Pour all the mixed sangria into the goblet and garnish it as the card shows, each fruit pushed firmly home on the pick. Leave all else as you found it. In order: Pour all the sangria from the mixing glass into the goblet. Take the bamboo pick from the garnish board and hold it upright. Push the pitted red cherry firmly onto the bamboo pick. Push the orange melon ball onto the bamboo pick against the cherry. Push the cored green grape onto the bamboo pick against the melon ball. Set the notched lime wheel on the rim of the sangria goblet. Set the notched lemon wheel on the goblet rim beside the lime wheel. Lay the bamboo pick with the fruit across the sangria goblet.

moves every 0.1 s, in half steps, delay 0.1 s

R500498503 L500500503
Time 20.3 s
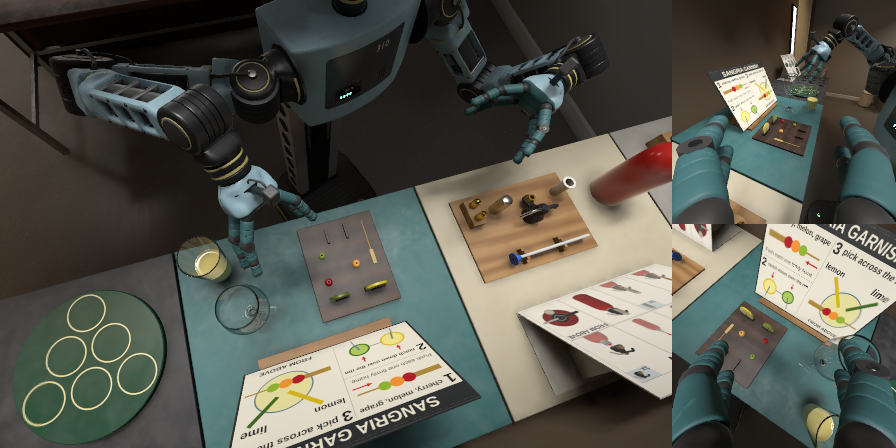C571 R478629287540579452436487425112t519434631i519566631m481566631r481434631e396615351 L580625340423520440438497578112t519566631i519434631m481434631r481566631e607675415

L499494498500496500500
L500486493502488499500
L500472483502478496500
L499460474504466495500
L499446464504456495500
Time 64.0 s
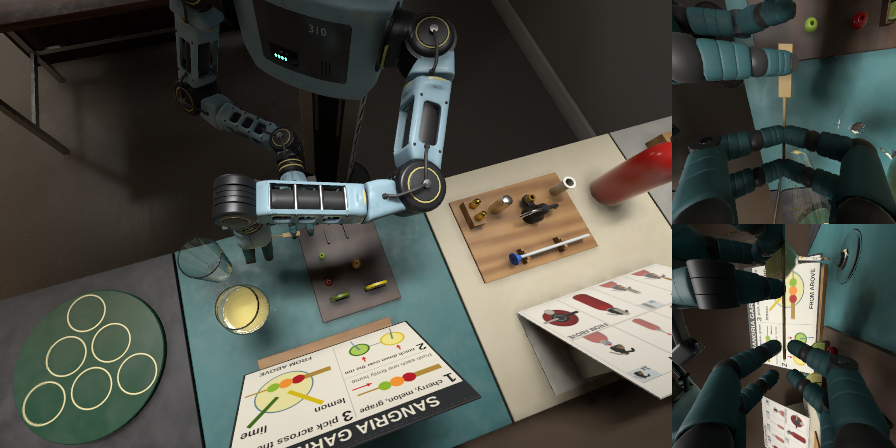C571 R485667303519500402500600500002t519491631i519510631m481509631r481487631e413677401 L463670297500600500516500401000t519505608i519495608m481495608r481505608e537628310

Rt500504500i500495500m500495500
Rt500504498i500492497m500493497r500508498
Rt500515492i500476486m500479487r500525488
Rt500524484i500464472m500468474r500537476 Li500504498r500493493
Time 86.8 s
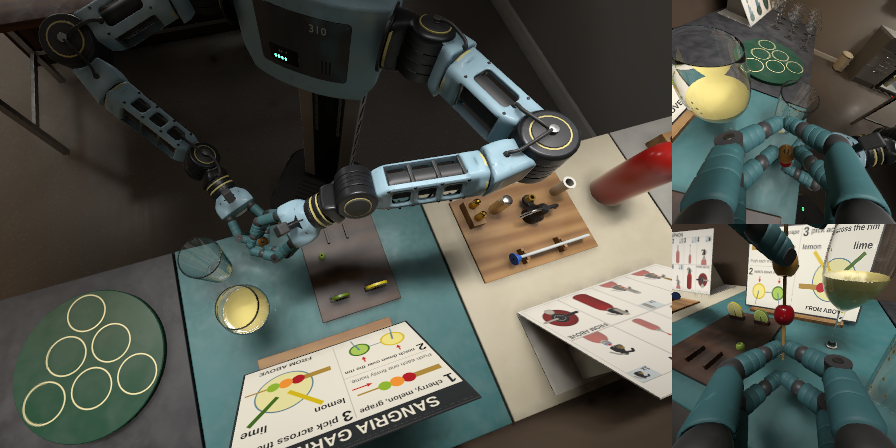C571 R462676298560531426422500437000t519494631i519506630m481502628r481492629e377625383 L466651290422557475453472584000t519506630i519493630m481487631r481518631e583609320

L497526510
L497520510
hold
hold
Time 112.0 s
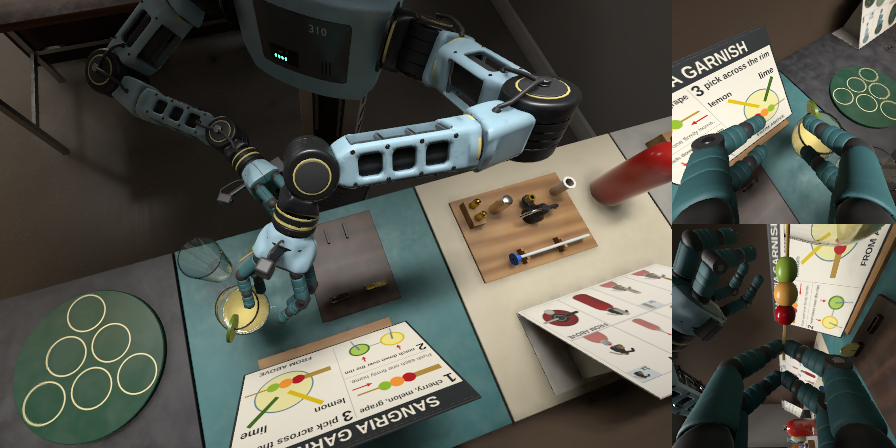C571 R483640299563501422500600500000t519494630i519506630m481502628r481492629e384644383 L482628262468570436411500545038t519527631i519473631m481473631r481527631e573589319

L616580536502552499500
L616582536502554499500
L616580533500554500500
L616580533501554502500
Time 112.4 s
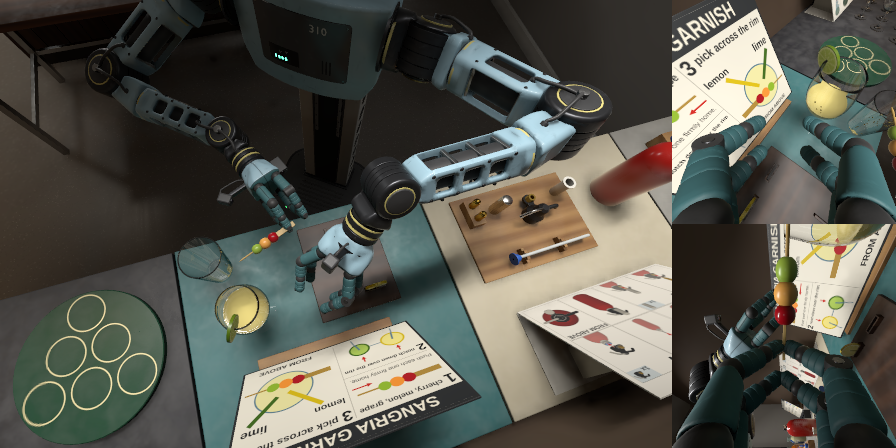C571 R483640299563501422500600500000t519494630i519506630m481502628r481492629e384644383 L499641267452571448427500569038t519527631i519473631m481473631r481527631e595603330

L616580533501554502500
L615580531500554500500
L614580530500552500500
L606584528500550500500
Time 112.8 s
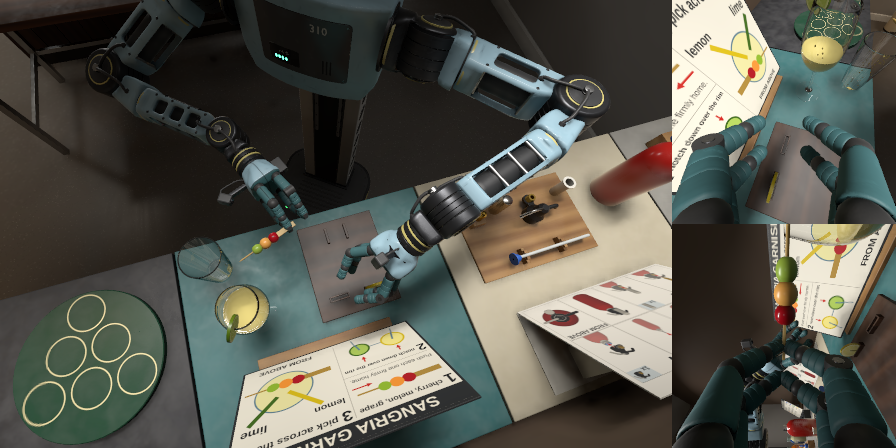C571 R484640299563501422500600500000t519494630i519506630m481502628r481492629e384644383 L517653272439571464450500587038t519527631i519473631m481473631r481527631e606614345

L593586525500546500500
L564582518500534500500
L536572509500520500500
L513548505
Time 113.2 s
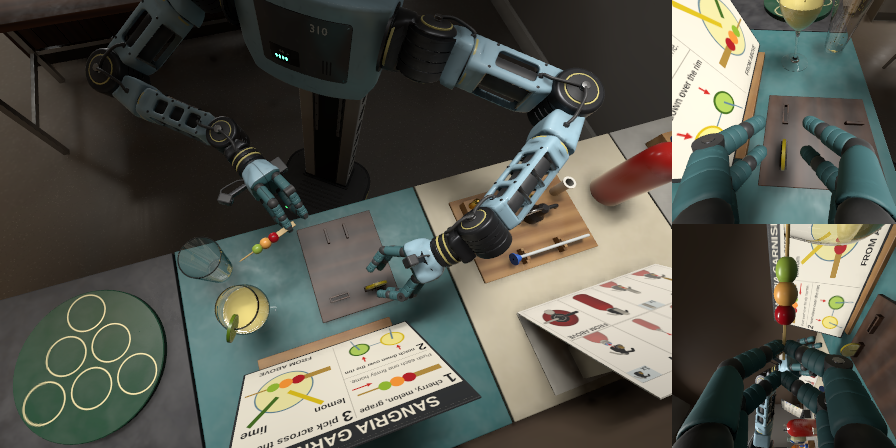C571 R484640299563501422500600500000t519494630i519506630m481502628r481492629e384644383 L529666275432570478469500595038t519527631i519473631m481473631r481527631e609617350

hold
L501510504
hold
hold
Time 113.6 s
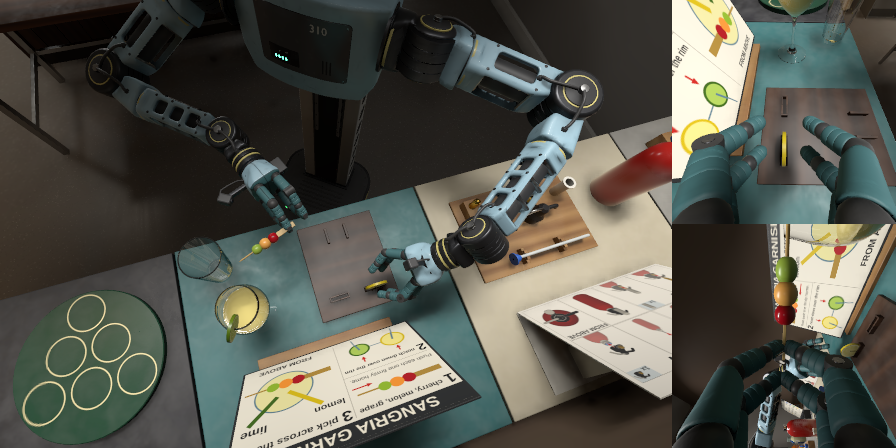C571 R483640299563501422500600500000t519494630i519506630m481502628r481492629e384644383 L530670275432570479470500595038t519527631i519473631m481473631r481527631e609617350

hold
hold
hold
hold
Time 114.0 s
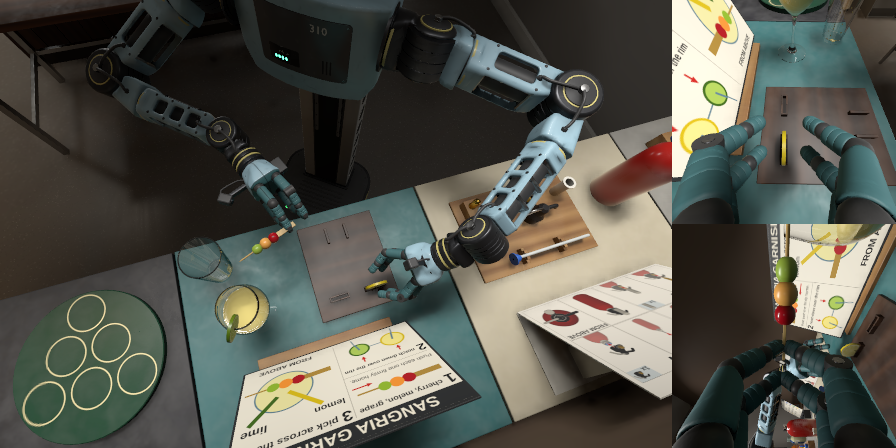C571 R484640299563501422500600500000t519494630i519506630m481502628r481492629e384644383 L530670275432571479470500595038t519527631i519473631m481473631r481527631e609617350

L495496503
hold
hold
L497498502
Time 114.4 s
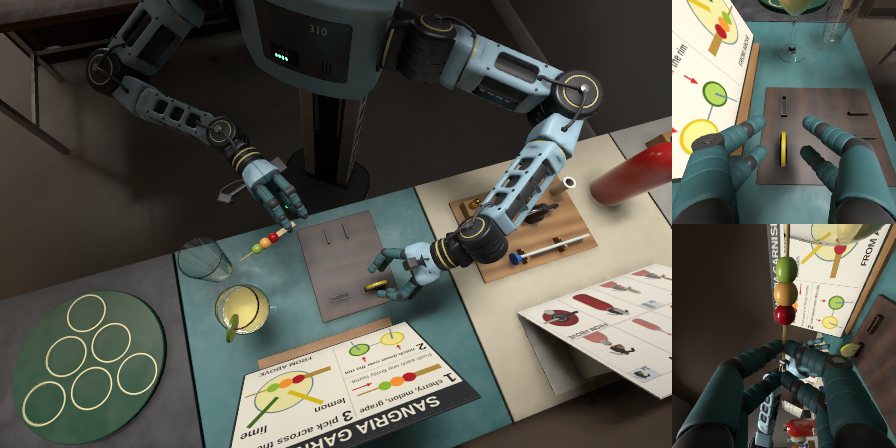C571 R484640299563501422500600500000t519494630i519506630m481502628r481492629e384644383 L529670275432571479470500595038t519527631i519473631m481473631r481527631e609617350

hold
hold
hold
L494514502t500494500i500506500m500505500r500495500
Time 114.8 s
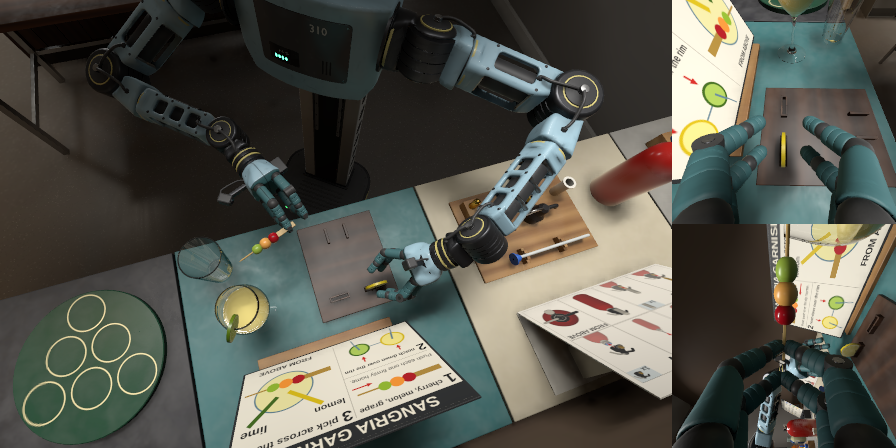C571 R484640299563501422500600500000t519494630i519506630m481502628r481492629e384644383 L529670275432571479470500595038t519527631i519473631m481473631r481527631e608617349

L490528500
L486540498t500494500i500506500m500505500r500495500
Rt499526483i501463470 L486540498t500494500i500506500m500505500r500495500
Ri501463470 L487536499500500500500t500494500i500506500m500505500r500495500
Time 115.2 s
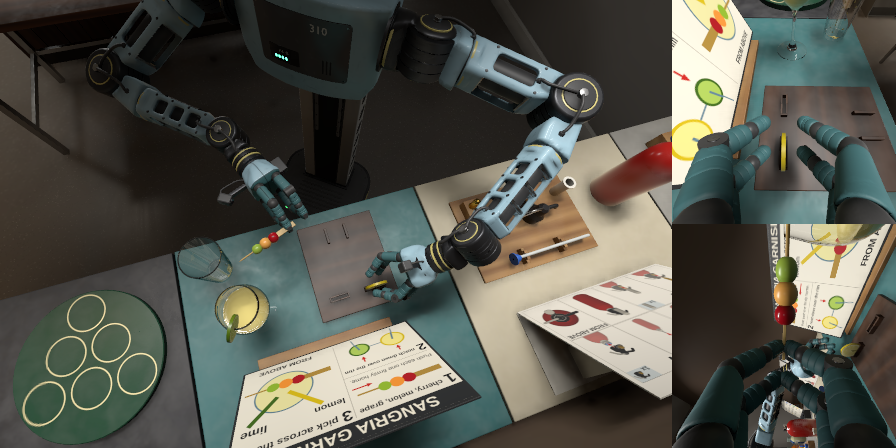C571 R484640299563501422500600500000t519494630i519506630m481502628r481492629e384644383 L527675275432571479470500595024t519520631i519480631m481479631r481521631e607616347

Ri501463470 L490528500t500494500i500506500m500505500r500495500
Ri501463470 L494518502t500494500i500506500m500505500r500495500
Ri501463470 Lt500494500i500506500m500505500r500495500
Ri501463470 Lt500494500i500506500m500505500r500495500
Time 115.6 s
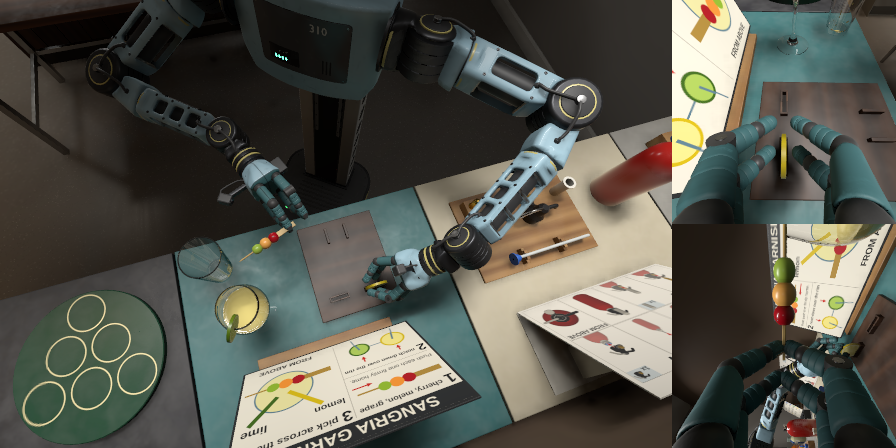C571 R484640299563501422500600500000t518494630i519506630m481502628r481492629e384644383 L526679274432571479470500595010t519512632i519487631m481484631r481515631e606616345

Ri501463470 Lt500494500i500506500m500505500r500495500
Lt500494500i500506500m500505500r500495500
Li500506500m500505500r500495500
Lm500505500r500495500
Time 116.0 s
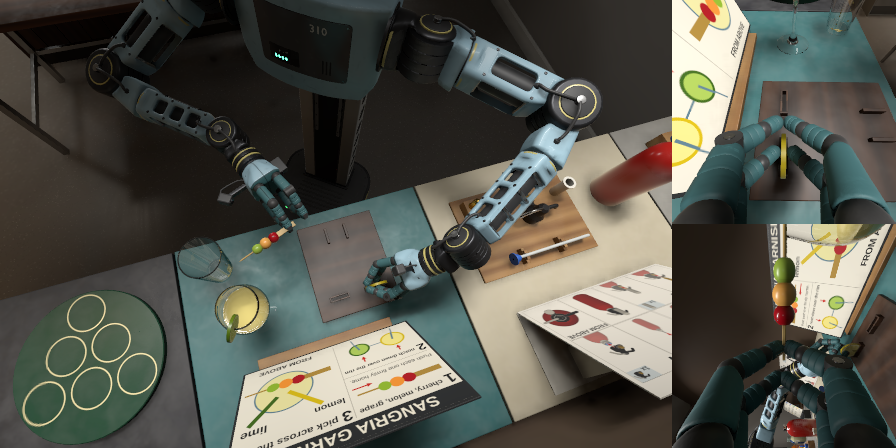C571 R484640299563501422500600500000t518494630i519506630m481502628r481492629e384644383 L526679274432571479470500595000t519506632i519492632m481490631r481510631e606616345

Lt500498499i500502499m500501500r500499500
Lt500495498i500507497m500505498r500495498
hold
Lt500494498m500506498r500494498
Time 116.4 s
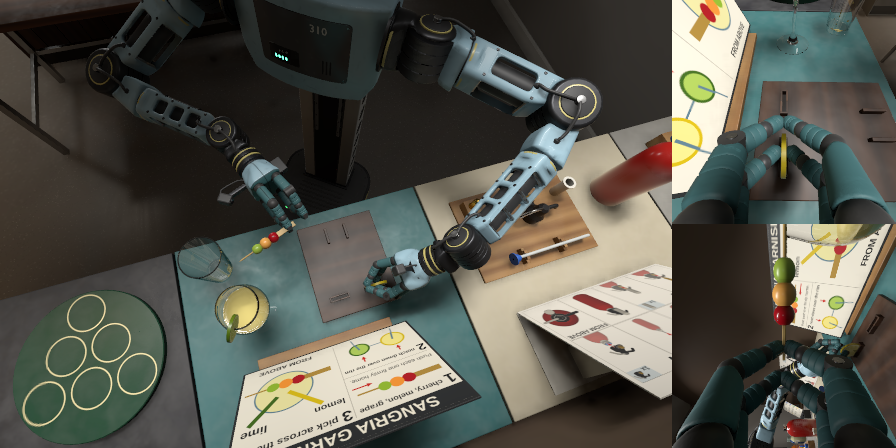C571 R484640299563501422500600500000t518494630i519506630m481502628r481492629e384644383 L526679274432571479470500595000t519505632i519493632m481490631r481509631e606616345

L500496503i500507497r500495498
L500492503m500505498
L500480503
L501466504t500496498
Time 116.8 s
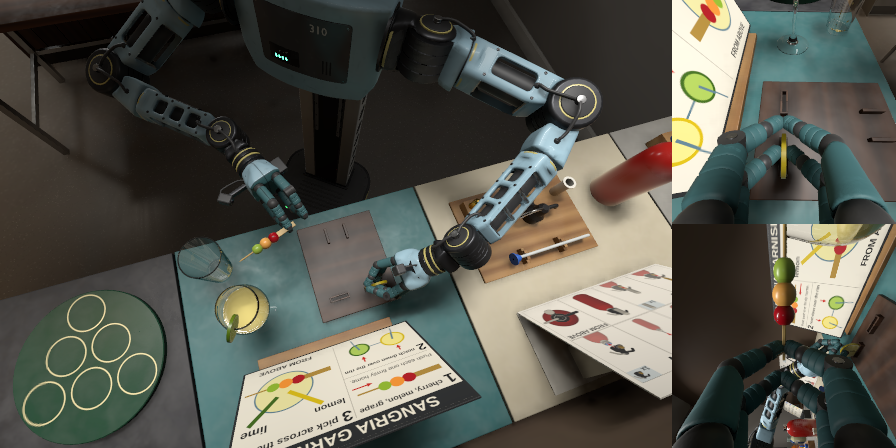C571 R484640299563501422500600500000t518494630i519506630m481502628r481492629e384644383 L526678274432571479470500595000t519505632i519493632m481491631r481509631e607616345

L500446503i500506497
L494426502
L474404498500504497500
L451388493499506496500t500497498i500506497
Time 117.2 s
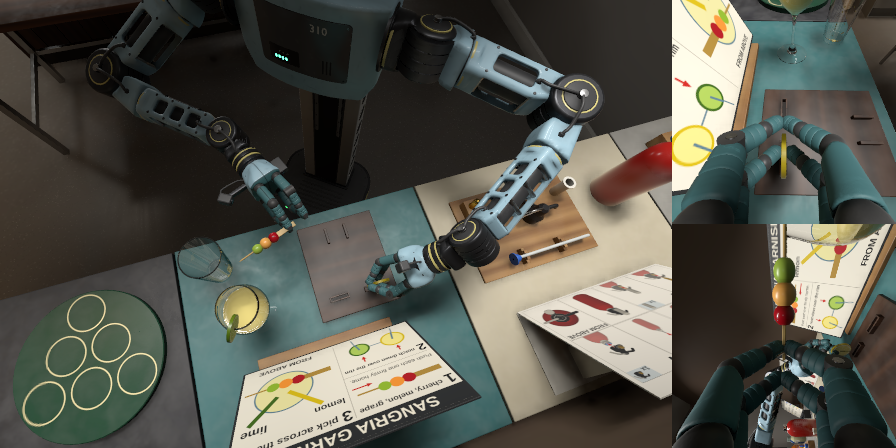C571 R484640299563501422500600500000t518494630i519506630m481502628r481492629e384644383 L526668274432571479471500596000t519505632i519493632m481491631r481509631e607616347

L423386488500510493500
L402392483500512490500e453452426
L389400481499514488500i500505498e436442413
L383404480499514488500e422434410
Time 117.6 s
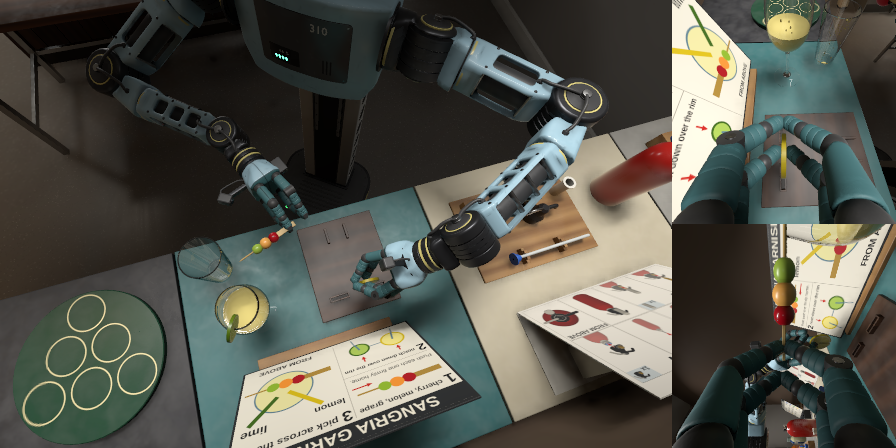C571 R484640299563501422500600500000t518494630i519506630m481502628r481492629e384644383 L512651271435574483476501597000t519505631i519493631m481491631r481509631e601610336

L380406479499516488500e410432414
L379406478498518490500e395430417
L378408476499522491500t500497499
L377410474500524493500i500504498
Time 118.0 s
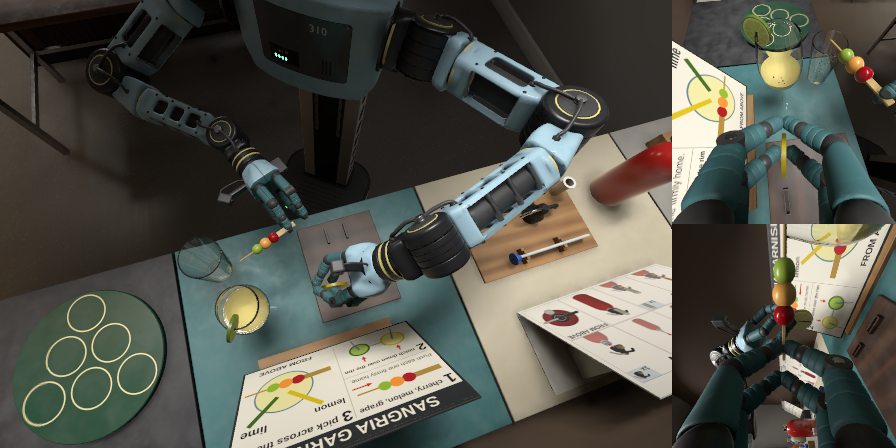C571 R484640299563501422500600500000t518494630i519506630m481502628r481492629e384644383 L494637267438578490486502599000t519505631i519493631m481491631r481509631e586599323

L376410473501526492500
L376412470503530493500t500498499
L377416471503532493500t500498499
L383428472502530496500t500498498
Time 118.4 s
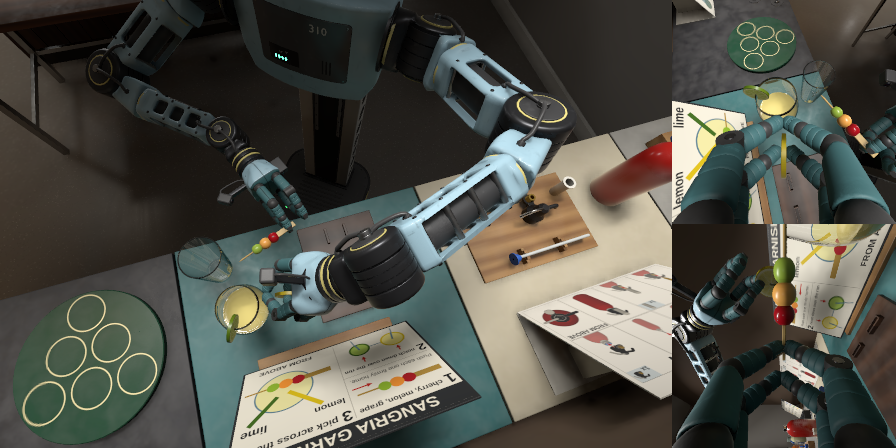C571 R483640299563500422500600500000t518494630i519506630m481502628r481492629e384645383 L475623262442581501502501600000t519505631i519493631m481491631r481509631e562592314

L411468482500524497500i500504498
L446508489500516500500
L477522494
L496518498
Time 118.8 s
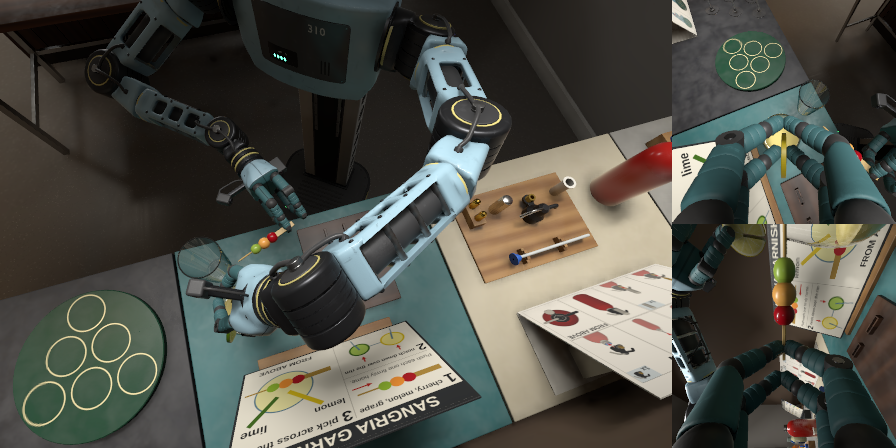C571 R483640299563500422500600500000t518494630i519506630m481502628r481492629e384644383 L463621260443582508513499599000t519506630i519493631m481491631r481509631e545592312

hold
hold
Lt500498499
hold
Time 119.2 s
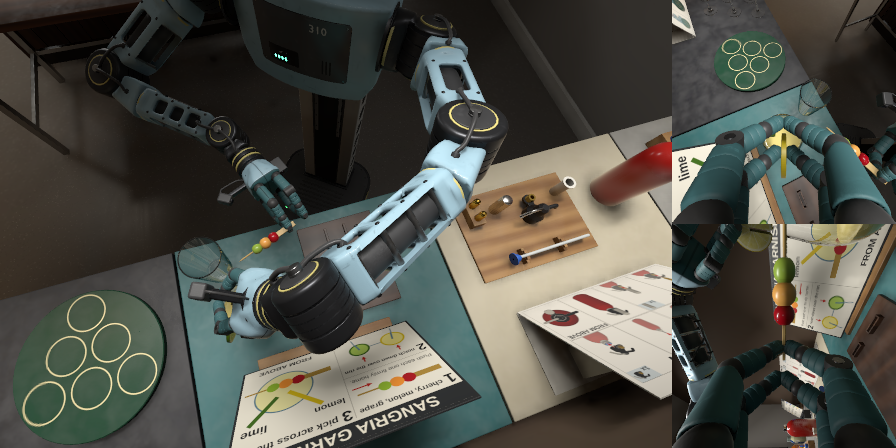C571 R483640299563500422500600500000t518494630i519506630m481502628r481492629e384644383 L463622259443582508514500599000t519506630i519493631m481491631r481509631e545592311

Li500503498
hold
hold
hold
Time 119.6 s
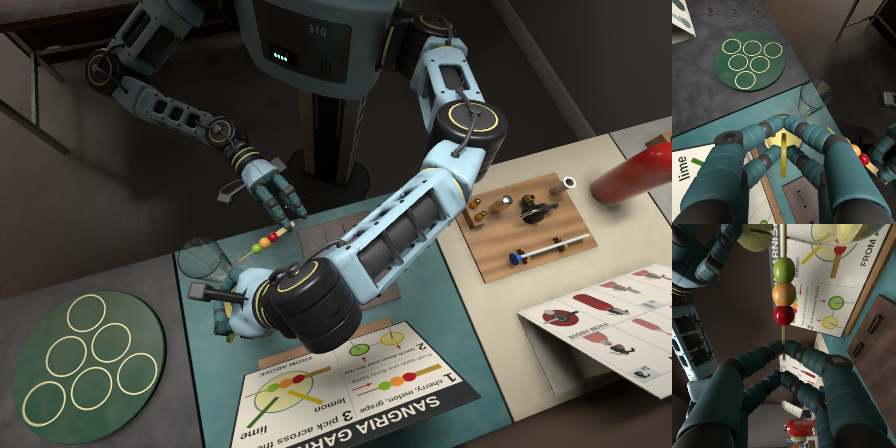C571 R483640299563500422500600500000t518494630i519506630m481502628r481492629e384644383 L463622259443582508514500599000t519506630i519493630m481491631r481509631e545592311

hold
L502500503
hold
hold
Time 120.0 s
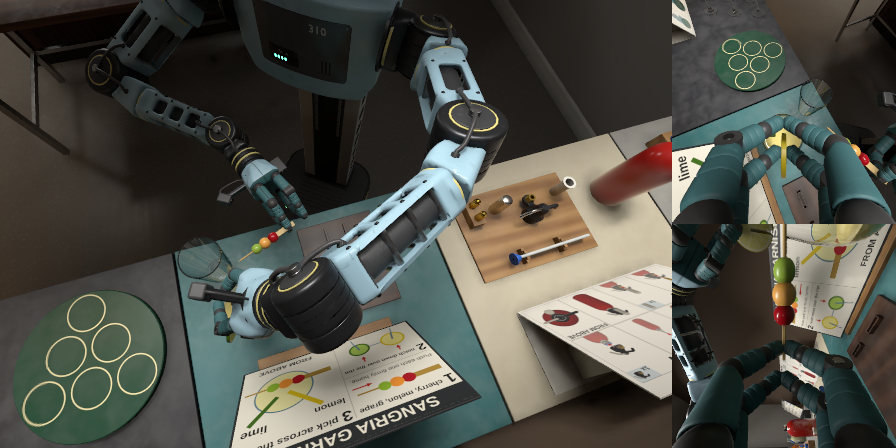C571 R483640299563500422500600500000t518494630i519506630m481502628r481492629e384644383 L463622259443582508513500599000t519506630i519493630m481491631r481509631e545593311

hold
L502508503
L502518503
L504522502
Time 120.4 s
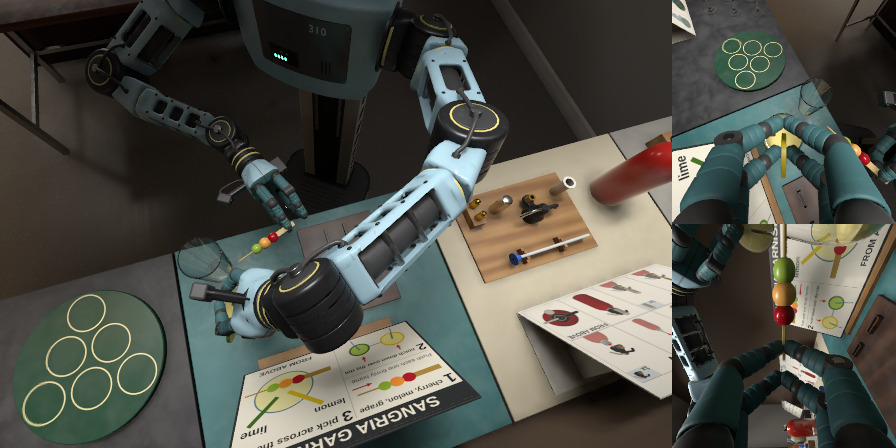C571 R483640299563500422500600500000t518494630i519506630m481502628r481492629e384644383 L464623259443582508513500599000t519506630i519493630m481491631r481509631e546593311

L504520502
L504516502
L504516502
L505520504
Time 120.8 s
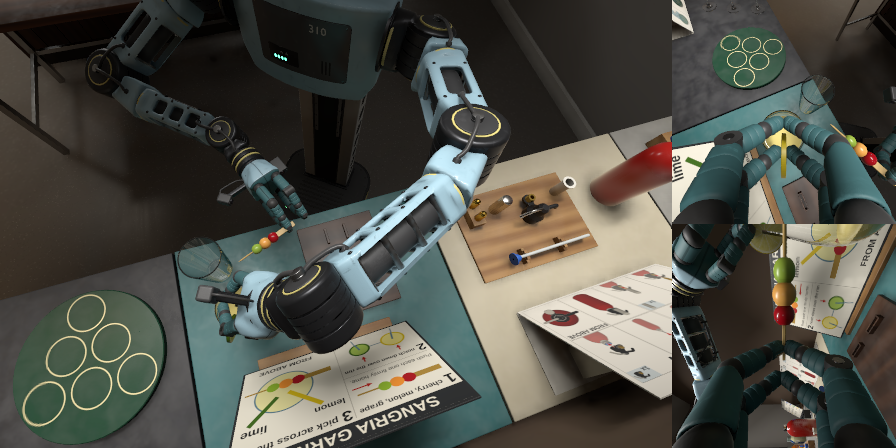C571 R483640299563500422500600500000t518494630i519506630m481502628r481492629e384644383 L464626259443582508513500599000t519506630i519493630m481491631r481509631e547594311

L505524504
L505526504
L507526503
L506522501
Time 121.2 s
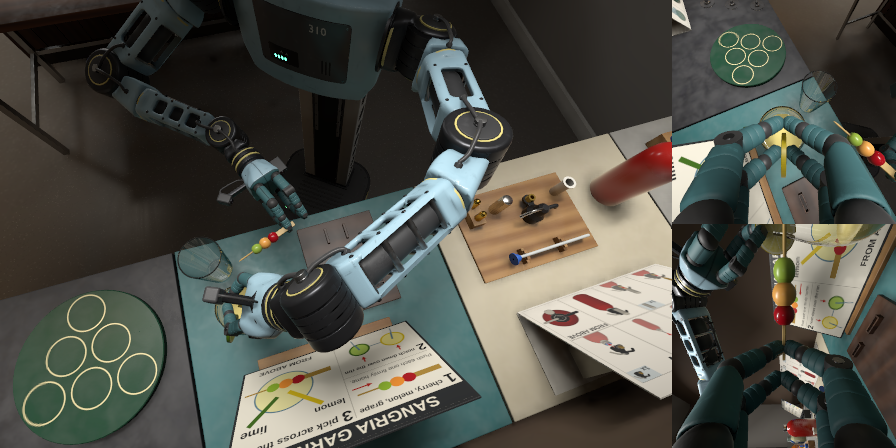C571 R483640299563501422500600500000t518494630i519506630m481502628r481492629e384644383 L465630259443582508513500599000t519506630i519493630m481491631r481509631e549596310

L504518502
hold
hold
hold
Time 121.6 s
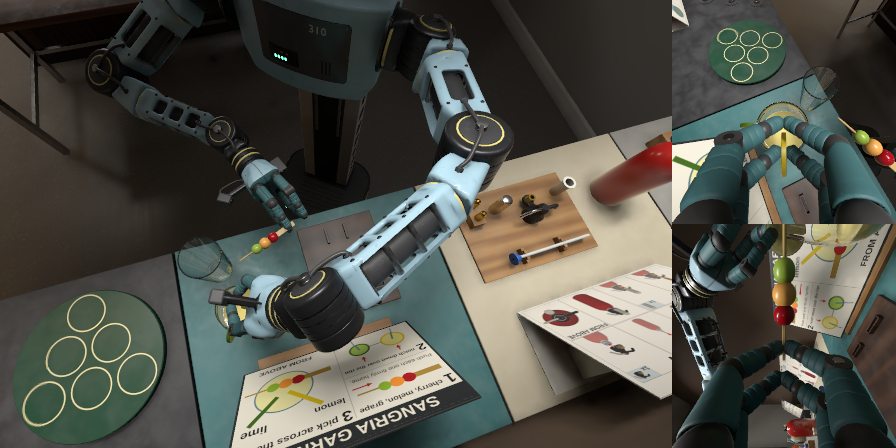C571 R483640299563500422500600500000t518494630i519506630m481502628r481492629e384644383 L465633259443582508513500599000t519506630i519493630m481491631r481509631e549597310

L502500503
hold
hold
hold
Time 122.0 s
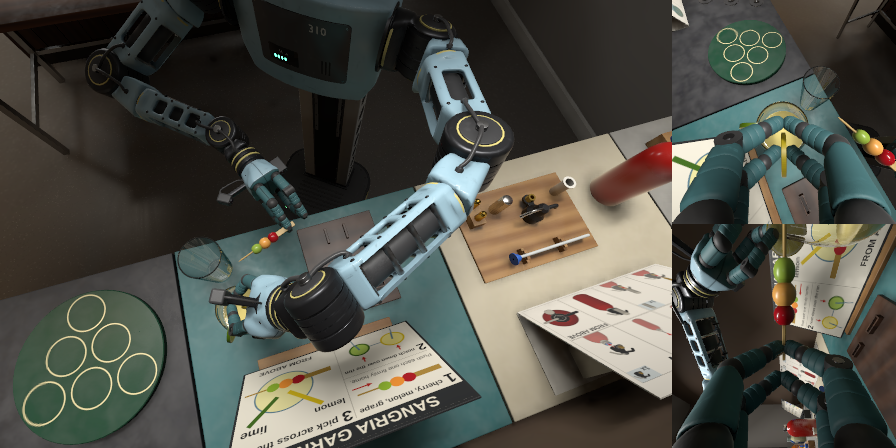C571 R483640299563500422500600500000t518494630i519506630m481502628r481492629e384644383 L465633259443582508513500599000t519506630i519493630m481491631r481509631e550597310

hold
hold
Lt500501500i500501499m500503498r500497498
Lt500509500i500493500m500497499r500503499
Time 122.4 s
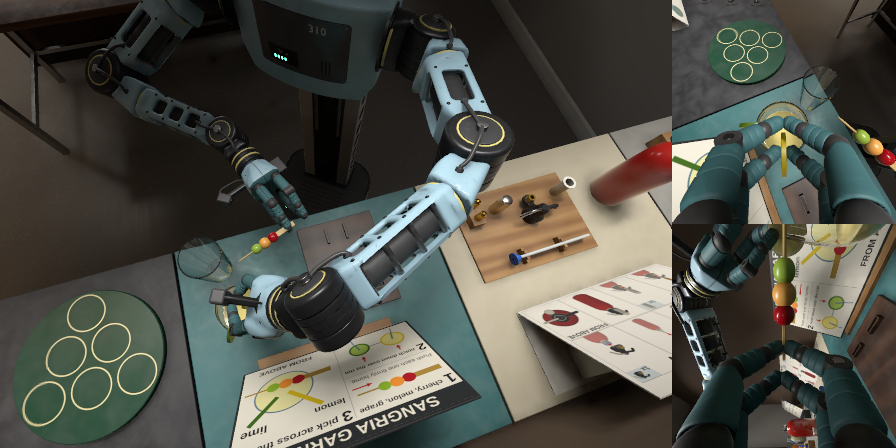C571 R483640299563500422500600500000t518494630i519506630m481502628r481492629e384644383 L465633259443582508513500599000t519506630i519493630m481491631r481509631e550597310

Lt500515501i500486501m500492500r500508500
Lt500514501i500486501m500491500r500509500
hold
Lt500502500i500497500
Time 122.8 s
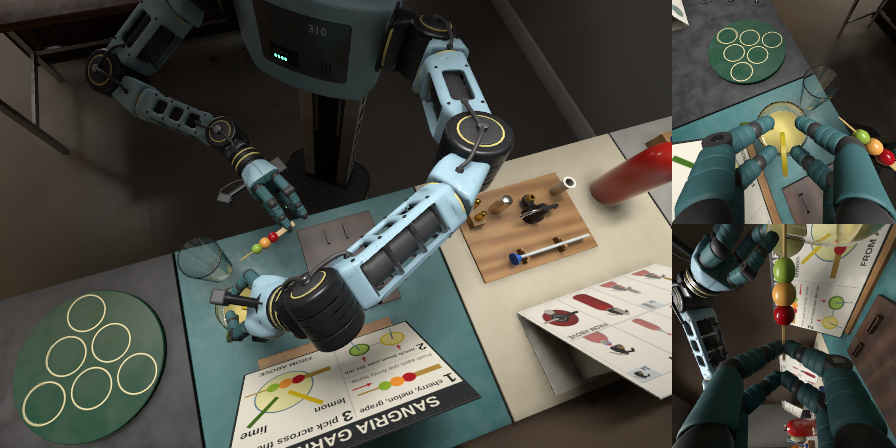C571 R483640299563500422500600500000t518494630i519506630m481502628r481492629e384644383 L465633259443582508513500599025t519521631i519480631m481483631r481517631e550597310

hold
L500498503
L501484504t500499500i500501500e491490501
L502464503e486478505
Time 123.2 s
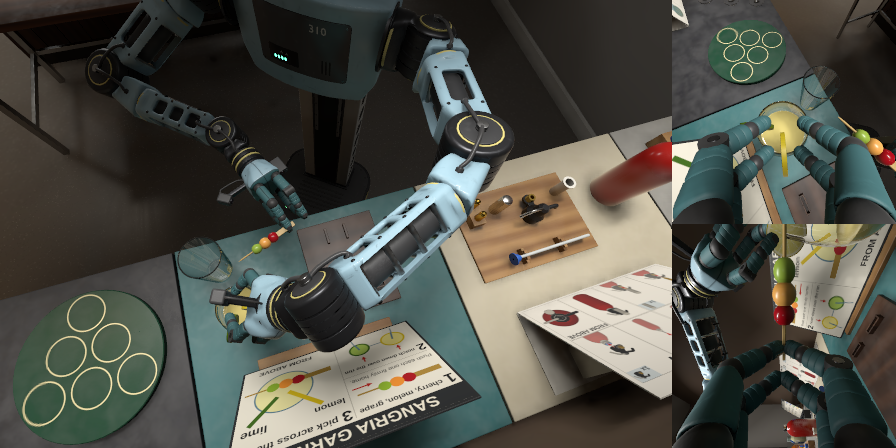C571 R483640299563501422500600500000t518494630i519506630m481502628r481492629e384644383 L465633259443582508513500599026t519521631i519479631m481481631r481519631e549597310

R492490489 L508438504t500499500i500501500e485470506
R482480471 L514414502
R467466443 L537422496500490500500t500499500i500501500
R455452419 L567450487500476500500
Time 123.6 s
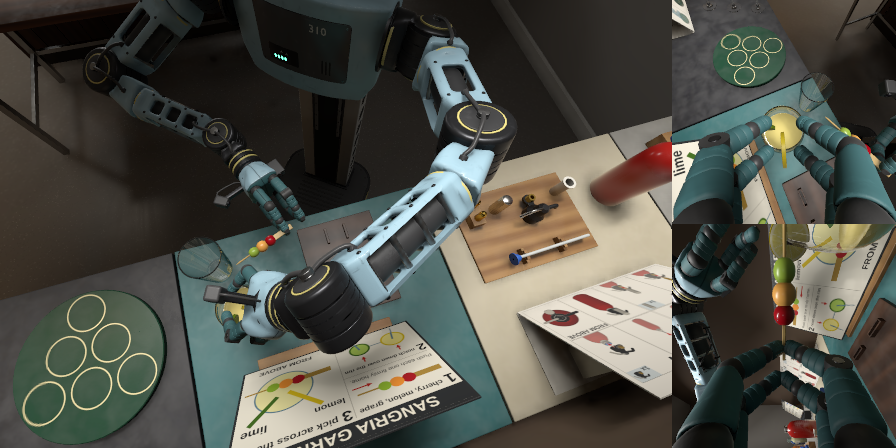C571 R481638295563500422500600500000t518494630i519506630m481502628r481492629e384642381 L467622259443582507513500599024t519520631i519480631m481481631r481519631e549592312

R447448400 L594492480500464500500
R447452393 L609530474500456500500
R460478408 L612554475500456500500
R476510434 L608564476502456499500
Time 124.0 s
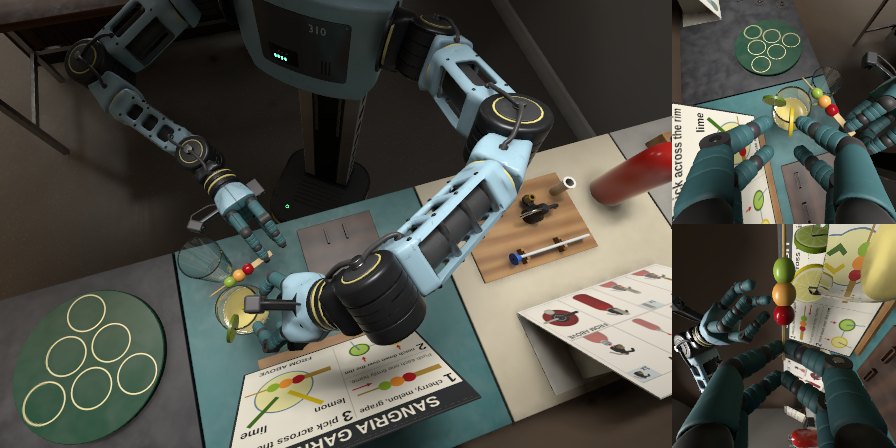C571 R473631279563500423500600500000t518494630i519506630m481502628r481492629e384632376 L483623254442582495491500600023t519519631i519481631m481481631r481519631e564592314

R489524464 L591560480502462499500
R494522485 L575550484502468499500e557514521
L550534492500478500500
hold
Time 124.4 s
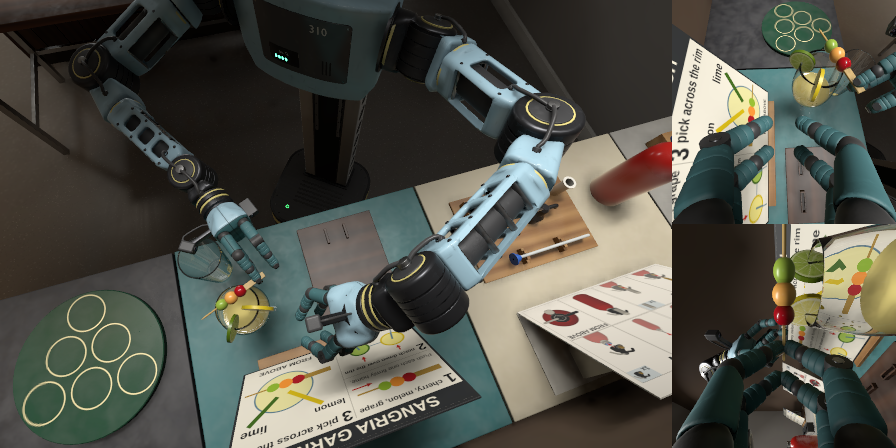C571 R472635274563501422500600500000t518494630i519506630m481502628r481492629e386634374 L496632251444582484473500596023t519519631i519481631m481481631r481519631e576595318

R500500503
hold
hold
hold
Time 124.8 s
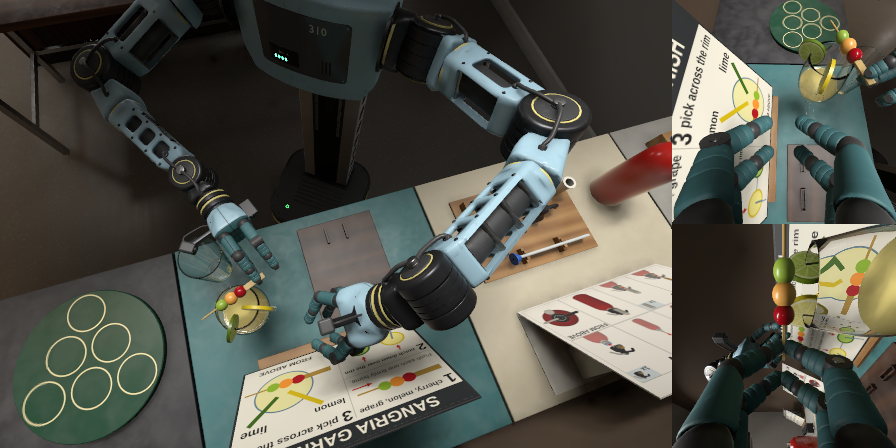C571 R472635274563501422500600500000t518494630i519506630m481502628r481492629e386634374 L497633250445582483470500596023t519519631i519481631m481481631r481519631e577595319

hold
hold
hold
hold
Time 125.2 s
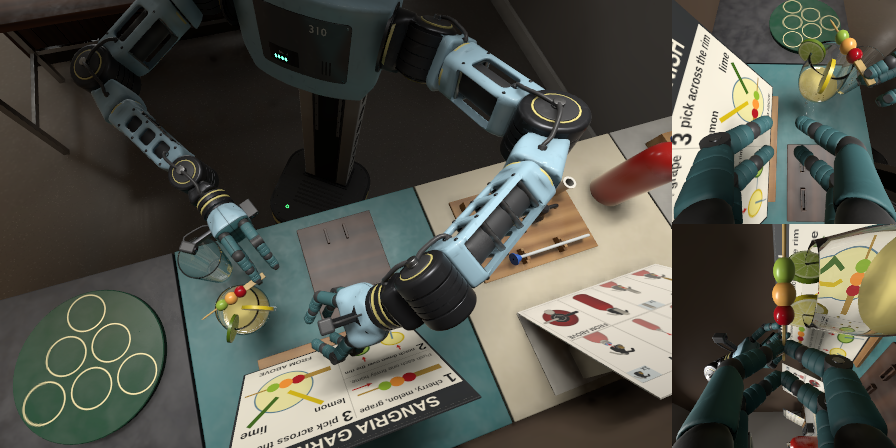C571 R472635274563501422500600500000t518494630i519506630m481502628r481492629e386634374 L497633250445582483470500596023t519519631i519481631m481481631r481519631e577595319

R497510502
R497520502498500501500
R497526502
R497526502
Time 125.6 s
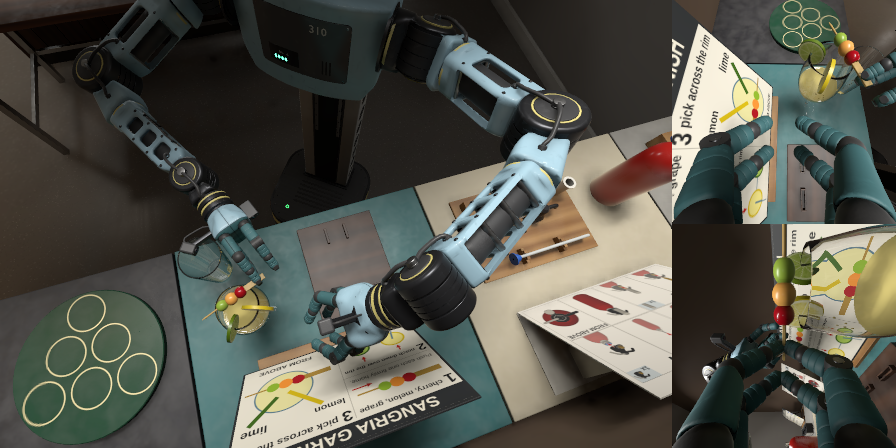C571 R472637274563500422499600500000t518494630i519506630m481502628r481492629e387637375 L497633250445582483471500596023t519519631i519481631m481481631r481519631e577595319

R497520502t501526483i499463470
R497516502i499463470
Ri499462470
R500504503500502500500i499463470
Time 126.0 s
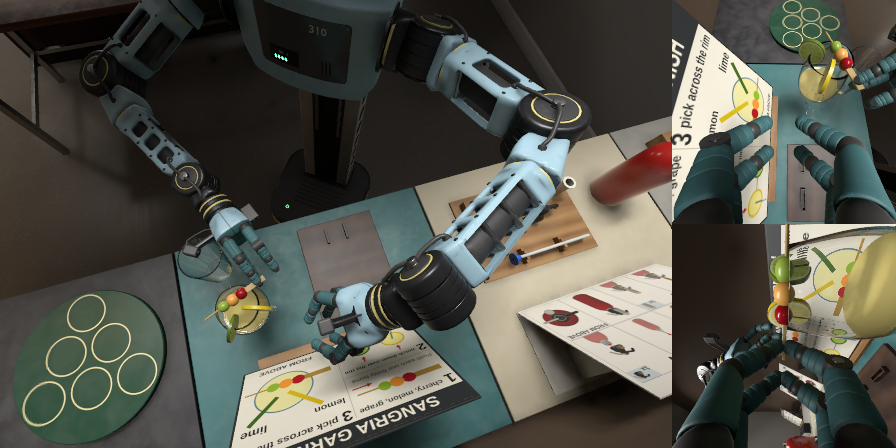C571 R471640274563500422499600500000t519494630i519506630m481502628r481492629e387639375 L497633250445582483471500596023t519519631i519481631m481481631r481519631e577595319

Rt499526483i499462470
R500500503i499462470
Ri499462470
Ri499462469
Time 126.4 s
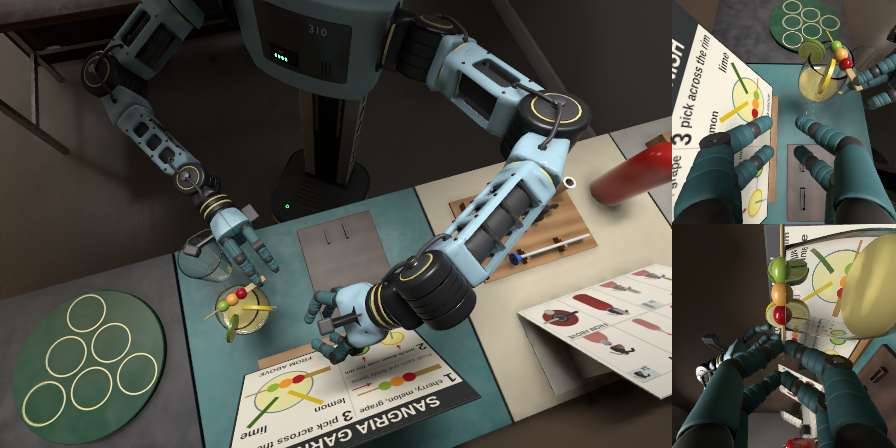C571 R471640274562500422499600500000t519494630i519506630m481502628r481492629e387639375 L497633250445582483471500596023t519519631i519481631m481481631r481519631e577595319

Rt500520488i499469479m500474482r500528482
Rt500507496i500488494m500490495r500510495
Rt500499500i500501500m500501500r500499500
Rt500497500i500503500m500503500r500497500
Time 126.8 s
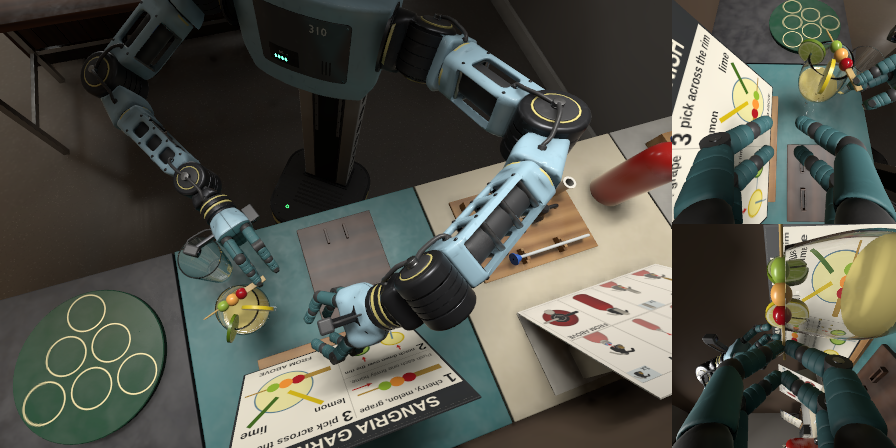C571 R471640274562500422499600500000t519493630i519508631m481503629r481491629e387639376 L497633250445582483471500596023t519519631i519481631m481481631r481519631e577595319

Rt500496500i500505500m500505500r500496500
Rt500490500i500510500m500510501r500493501
Rt500490501m500511502r500494501
Rt500494501i500506500m500509502r500495501
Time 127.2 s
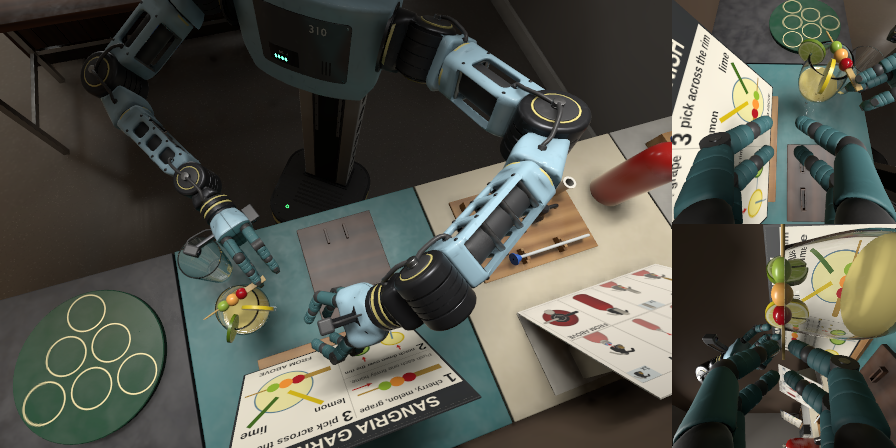C571 R471640274562501422499600500016t519484630i519516631m481511629r481485630e387639376 L497633250445582483471500596023t519519631i519481631m481481631r481519631e577595319

Rm500506501r500497501
Rm500504501
R502498506
R516498516
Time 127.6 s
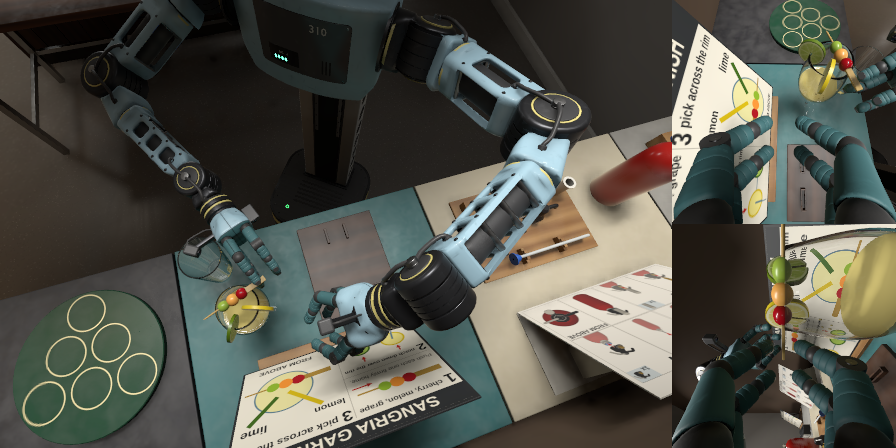C571 R471640274562500422499600500020t519482631i519518631m481517631r481483631e387639376 L497633250445582483471500596023t519519631i519481631m481481631r481519631e577595319

R534496530
R555482544
R572464557e512498486
R582442565e514486478
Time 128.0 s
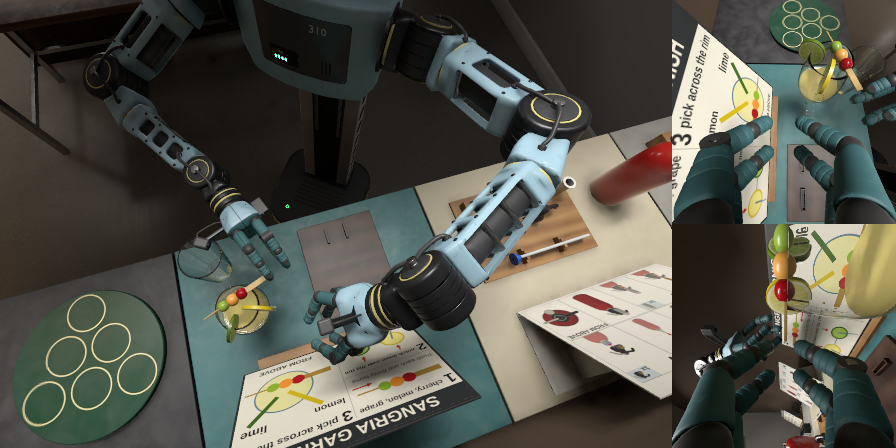C571 R478638279562500422499600500020t519482631i519518631m481518631r481482631e388640375 L497633250445582483471500596023t519519631i519481631m481481631r481519631e577595319

R584428568 L500498503
R575430562
R560440551
R539462534
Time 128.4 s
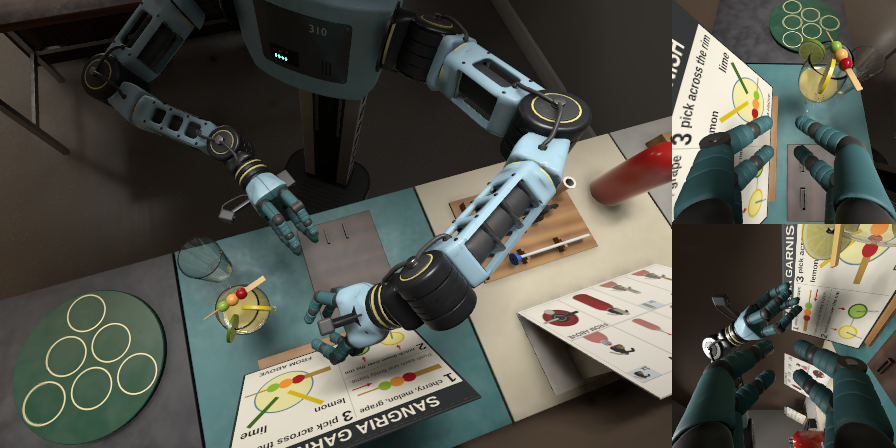C571 R491628288562501422499600500020t519482631i519518631m481518631r481482631e391636370 L497633250445582483471500596023t519519631i519481631m481481631r481519631e577595318

hold
hold
R501496504
hold
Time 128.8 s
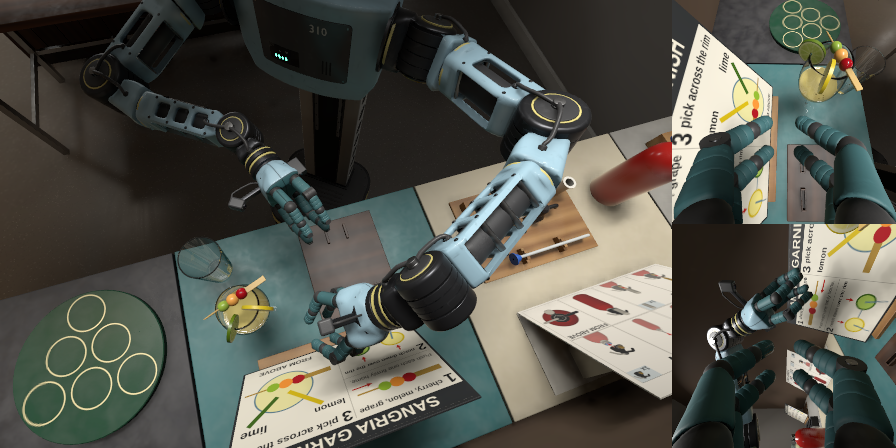C571 R493626290562501422499600500020t519482631i519518631m481518631r481482631e392635369 L497633250445582483471500596023t519519631i519481631m481481631r481519631e577595318

hold
hold
hold
R498498504
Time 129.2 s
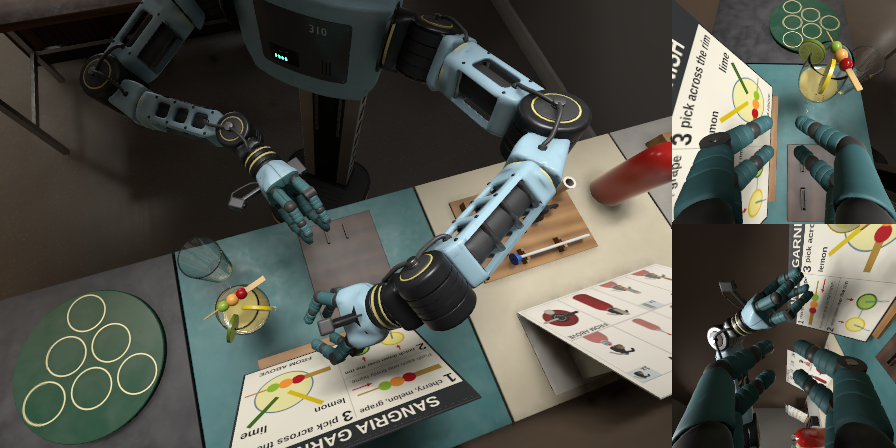C571 R493626290562501422499600500020t519482631i519518631m481518631r481482631e392635369 L497633250445582483471500596023t519519631i519481631m481481631r481519631e577595318

L498498504
hold
hold
hold
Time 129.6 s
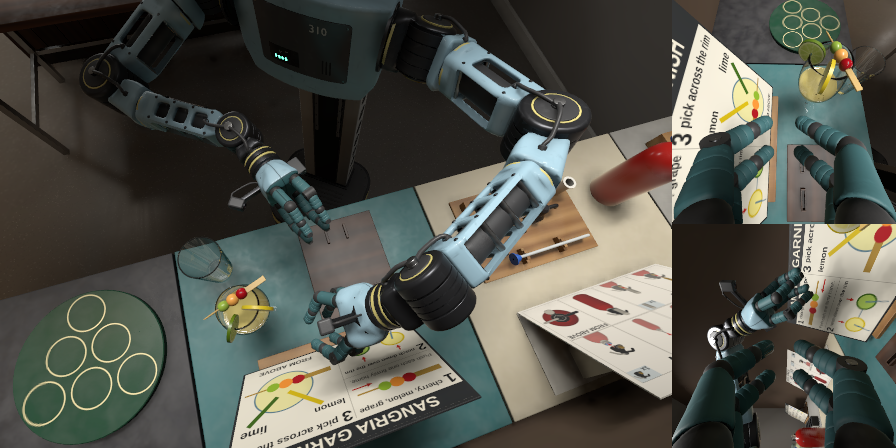C571 R493625290562501422499600500020t519482631i519518631m481518631r481482631e392634369 L497633250445582483470500596023t519519631i519481631m481481631r481519631e577595318

hold
hold
hold
hold
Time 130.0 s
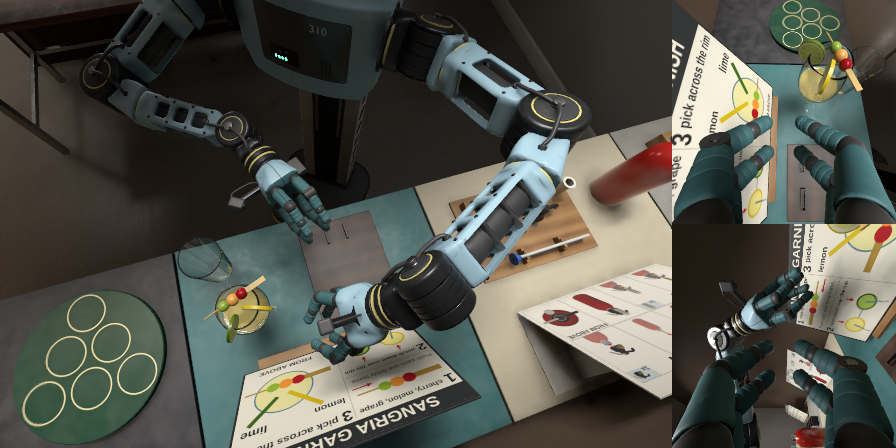C571 R493625290562501422499600500020t519482631i519518631m481518631r481482631e392634369 L497633250445582483471500596023t519519631i519481631m481481631r481519631e577595318

hold
hold
hold
hold
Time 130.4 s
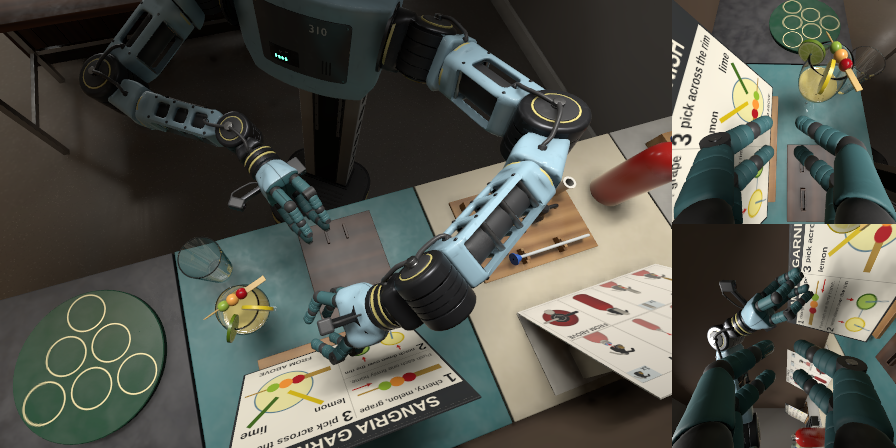C571 R493625290562501422499600500020t519482631i519518631m481518631r481482631e392634369 L497633250445582483471500596023t519519631i519481631m481481631r481519631e577595318

done
